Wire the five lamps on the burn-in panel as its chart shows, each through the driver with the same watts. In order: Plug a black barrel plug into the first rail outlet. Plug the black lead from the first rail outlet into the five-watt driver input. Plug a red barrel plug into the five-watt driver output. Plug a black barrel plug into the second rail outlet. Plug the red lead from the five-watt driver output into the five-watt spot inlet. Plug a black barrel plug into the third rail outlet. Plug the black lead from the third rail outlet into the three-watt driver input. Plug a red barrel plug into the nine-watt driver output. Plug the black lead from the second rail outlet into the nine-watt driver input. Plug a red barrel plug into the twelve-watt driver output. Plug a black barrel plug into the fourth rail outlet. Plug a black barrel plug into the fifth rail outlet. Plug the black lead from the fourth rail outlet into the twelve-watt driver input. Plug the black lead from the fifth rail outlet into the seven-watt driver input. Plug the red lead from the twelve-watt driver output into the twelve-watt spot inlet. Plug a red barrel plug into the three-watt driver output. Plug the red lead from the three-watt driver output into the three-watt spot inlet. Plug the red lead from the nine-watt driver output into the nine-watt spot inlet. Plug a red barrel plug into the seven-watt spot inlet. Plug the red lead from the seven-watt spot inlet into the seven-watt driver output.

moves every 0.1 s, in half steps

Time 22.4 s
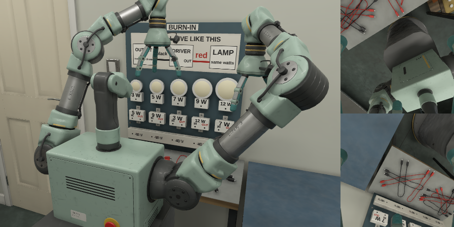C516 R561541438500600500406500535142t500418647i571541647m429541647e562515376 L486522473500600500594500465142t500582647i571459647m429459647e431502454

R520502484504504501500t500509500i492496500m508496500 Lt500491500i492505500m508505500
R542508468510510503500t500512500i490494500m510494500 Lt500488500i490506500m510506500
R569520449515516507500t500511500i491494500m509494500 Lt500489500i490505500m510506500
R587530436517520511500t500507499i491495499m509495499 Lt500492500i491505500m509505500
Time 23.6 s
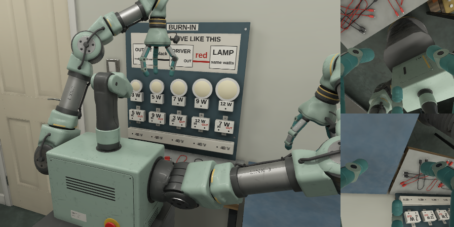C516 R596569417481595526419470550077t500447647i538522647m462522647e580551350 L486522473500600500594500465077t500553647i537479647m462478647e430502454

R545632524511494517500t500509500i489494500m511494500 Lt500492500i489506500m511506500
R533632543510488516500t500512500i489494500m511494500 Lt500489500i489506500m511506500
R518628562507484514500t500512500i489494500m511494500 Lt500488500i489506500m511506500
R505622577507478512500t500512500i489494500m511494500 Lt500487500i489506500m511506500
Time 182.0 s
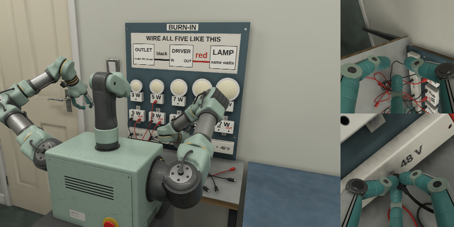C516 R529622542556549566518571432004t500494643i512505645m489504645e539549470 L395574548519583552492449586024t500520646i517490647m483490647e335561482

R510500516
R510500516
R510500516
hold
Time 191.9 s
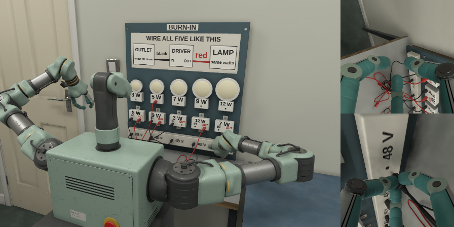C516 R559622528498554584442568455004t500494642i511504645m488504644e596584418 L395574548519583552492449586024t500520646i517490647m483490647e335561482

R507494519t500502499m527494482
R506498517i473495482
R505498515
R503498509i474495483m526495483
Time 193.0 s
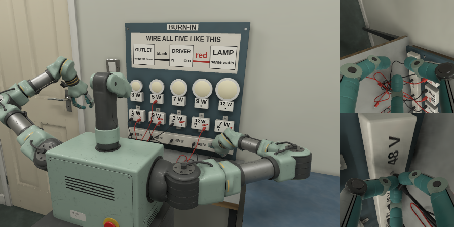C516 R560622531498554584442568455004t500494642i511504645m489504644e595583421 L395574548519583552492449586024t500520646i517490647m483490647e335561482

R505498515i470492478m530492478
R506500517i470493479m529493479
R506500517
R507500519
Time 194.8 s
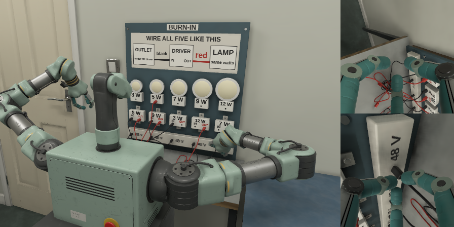C516 R560617526501557583440566455011t500491641i514507645m486507645e596581417 L395574548519583552492449586024t500520646i517490647m483490647e335562482

R493458428474536503500t500492504i502502501m499502501
R491460429467548503500t500492504i502502501m498502501
R489462429463556503500t500494503i502502501m498502501
R489466429461564499500t500496502m498501501e462406559
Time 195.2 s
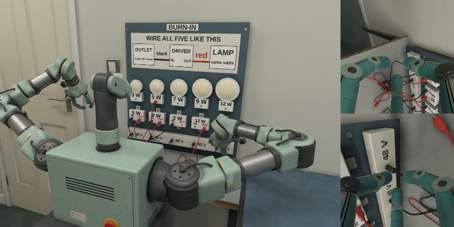C516 R560613516516568572430559460019t500483645i516509646m484509646e594572418 L395574548519583552492449586024t500520646i517490647m483490647e336562482

R487468428461568497500e451400569
R487476428462572495500e439400578
R483484430463576492500
R479504435466578489500
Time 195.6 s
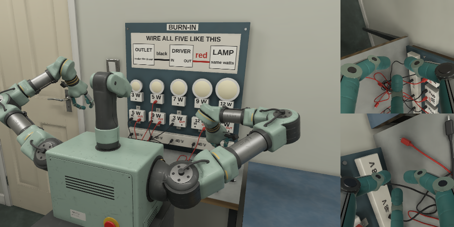C516 R558609503542580543418553480022t500481647i516510646m483509646e586557428 L395574548519583552492449586024t500520646i517490647m483490647e335561482

R475524443467578484500
R477546453470578481500
R481562464472576476500
R492576473476574475500
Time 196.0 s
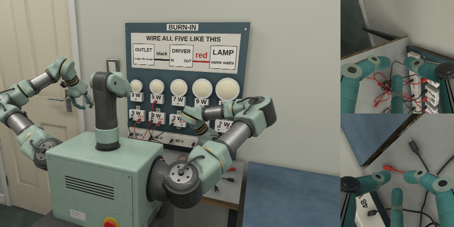C516 R555615496559580512419559502022t500481647i516510646m483509646e573550445 L395574548519583552492449586024t500520646i517490647m483490647e335561482

R503584480478568474500
R513580484483554476500
R519570487487540481500
R516546490493524488500
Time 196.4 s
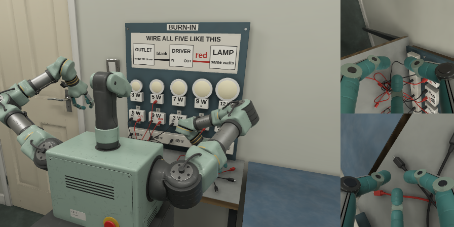C516 R557628492568571482431570520022t500481647i516510646m483509646e564557458 L395574549519584551492449586024t500520646i517490647m483490647e335561482

hold
R503506497499504498500
R501500497
hold
hold
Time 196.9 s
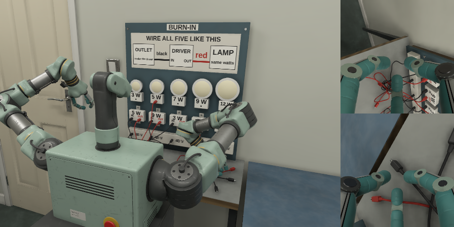C516 R558631492569569478434572522022t500481647i516510646m483509646e563559460 L395574548519583552492449586024t500520646i517490647m483490647e335561482

R515514495500502500500
R530530489500504500500
R541538485498506501500
R545536484
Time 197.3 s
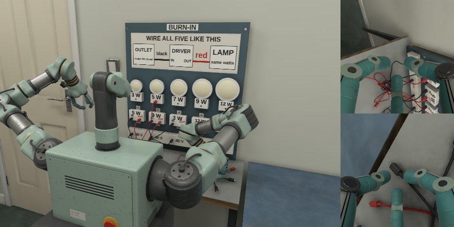C516 R560633491568569477435572523022t500481647i516510646m483509646e565562459 L395574548519583552492449586024t500520646i517490647m483490647e335561482

R539524486501504502500
R531512486
R520506491
R512502493500500500500t500504500i497498500m503499500
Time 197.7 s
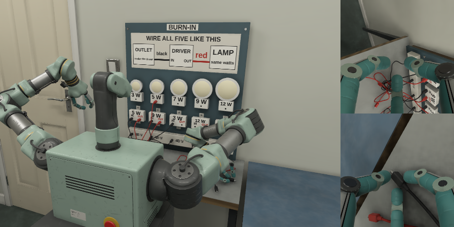C516 R566638489567570475435572524022t500481647i516510646m483509646e569564457 L395574548519583552492449586024t500520646i517490647m483490647e335561482

R507502495t500505500m504498500
R505504496t500505500i497498501
Rt500504500i496498500m504498500
Rt500502499i498500499m502499499
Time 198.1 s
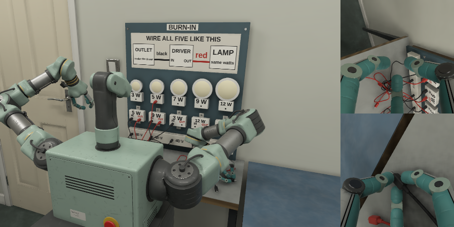C516 R567638489567570475435572524014t500486647i514507646m486507646e569565457 L395574548519583552492449586024t500520646i517490647m483490647e335561482

R503502497t500507496i491496495m509496495
Rt500512492i483492489m517492489
R501500497t500515491i479489486m521489486
Ri478489485m523489485
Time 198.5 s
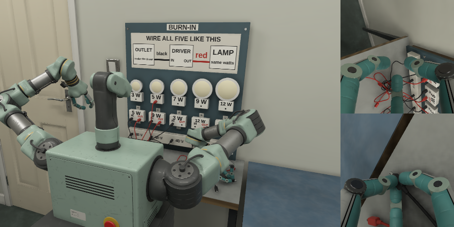C516 R567639488567570475435572524006t500492643i512504645m488504644e569565457 L395574548519583552492449586024t500520646i517490647m483490647e335561482

Ri478490485m522490485
Rm522491486
Ri478491486
hold
R501492497
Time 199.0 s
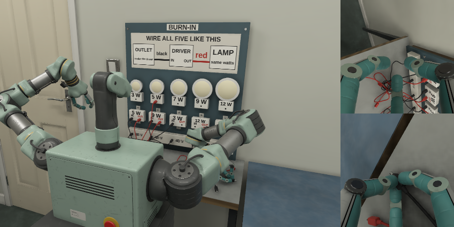C516 R567639488567569475435572524005t500492643i512504644m489504644e569565457 L395574548519583552492449586024t500520646i517490647m483490647e335561482

R499480498
R499466498501498502500t500511494i477492485
R499456498501496502500
R494444500499490504500m523492485
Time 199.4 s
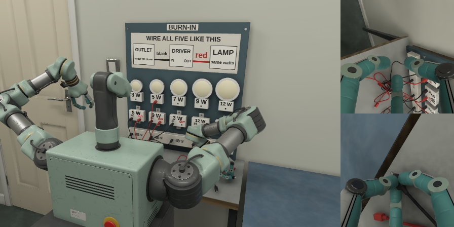C516 R567634489567570476434571523005t500493643i511504644m488504645e569562456 L395574548519583552492449586024t500520646i517490647m483490647e335561482

R485432505500480506500
R467418514502466510500
R444408527503448514500
R423408534502434516500
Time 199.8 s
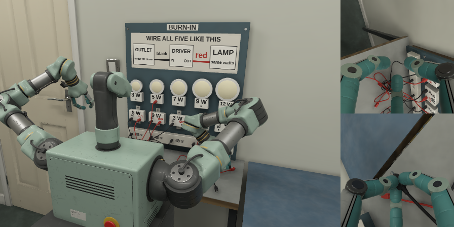C516 R561622492567574490427567510005t500493643i511504645m489504645e569553452 L395574548519583552492449586024t500520646i517490647m483490647e335561482

R409416542504422516500
R404428546504416511500
R405438548506414506500
R405446549507414502500t500509495i476492485m524492485
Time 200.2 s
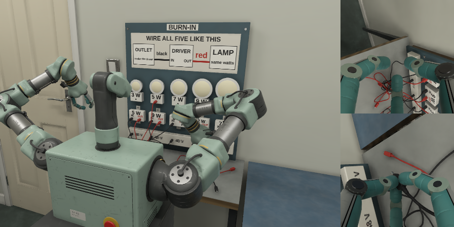C516 R546611500560577520426563477005t500493643i511504645m489504645e566545449 L395574548519583552492449586024t500520646i517490647m483490647e335561482

R407450553510414498500
R409452561511414494500
R416454573513414489500m524492484
R430458589516416486500i476493484
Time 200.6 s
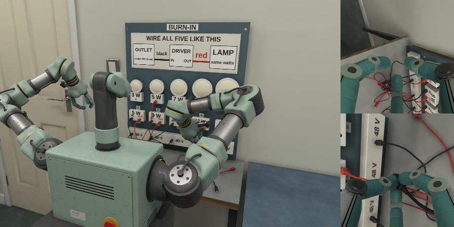C516 R531603512546573550446568450005t500493643i511505645m489504645e564542449 L395574548519583552492449586024t500520646i517490647m483490647e335561482

R449462606519422482500
R473472612519432482500
R497482608517446483500
R514490591513464489500i475492484m525493484
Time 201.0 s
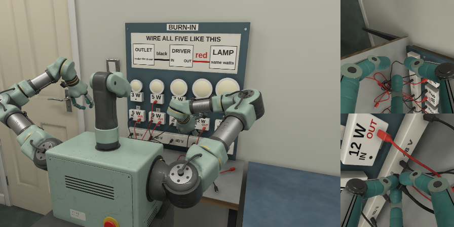C516 R526599530531564570473576441005t500493643i511505645m489504645e565546451 L395574548519583552492449586024t500520646i517490647m483490647e335561482

R523494575508478493500
R521496552505488496500
Rt500508496
R507498512m525492483
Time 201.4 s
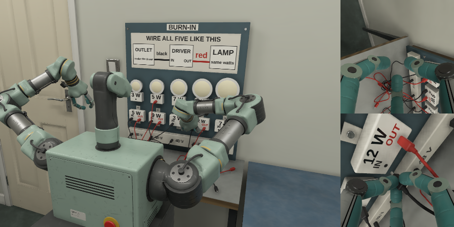C516 R528599538527562574479578442005t500493643i511505645m489505645e567550452 L395574548519583552492449586024t500520646i517490647m483490647e335561482

hold
Ri475492483
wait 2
Ri474493483
Rt500507496m526492483
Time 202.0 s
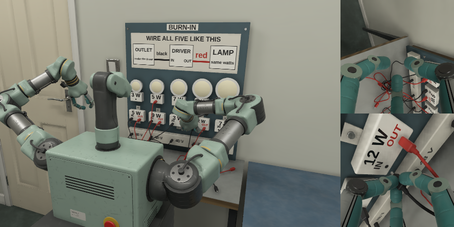C516 R529599539527562574479579442005t500493643i511505645m489505645e567551452 L395574548519583552492449586024t500520646i517490647m483490647e335561482

R503496501504500499500
R505496509506502498500
R507496514m526493483
R508496516
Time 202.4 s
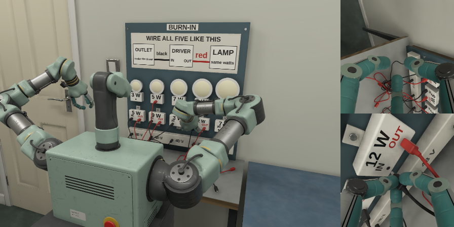C516 R529599540528560575480580443005t500493643i511505645m489505645e567551452 L395574548519583552492449586024t500520646i517490647m483490647e335561482

R508496516
R507496514
hold
Ri475493483
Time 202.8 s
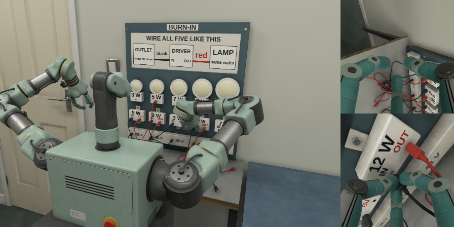C516 R530598542528560575480580444005t500494643i511505645m489505645e567552453 L395574548519583552492449586024t500520646i517490647m483490647e335561482

R503498503t500506497m525493484
hold
Ri474493483
Rt500505497m525493483
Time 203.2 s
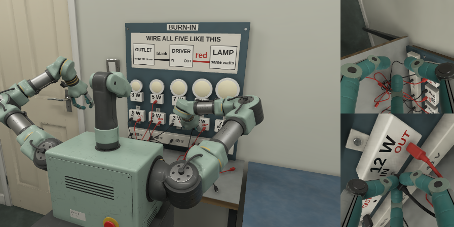C516 R530598543528560575480580444005t500494643i511506645m489505645e567552453 L395574548519583552492449586024t500520646i517490647m483490647e335561482

Rt500507496i471490479m529490479
R506500504t500508495m530490478
R508500510i470490478
R509500514t500507496i471490479m529491479
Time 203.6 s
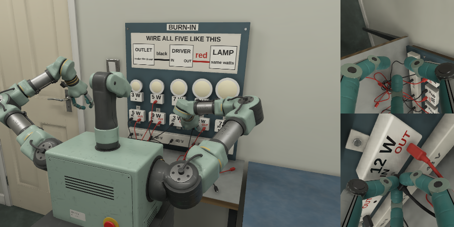C516 R530598543528560575480580444004t500495642i511506644m489506644e567552453 L395574548519583552492449586024t500520646i517490647m483490647e335561482

R508500516i472491480m529491480
R510500516
R510500516t500506497
R510500516i471490480
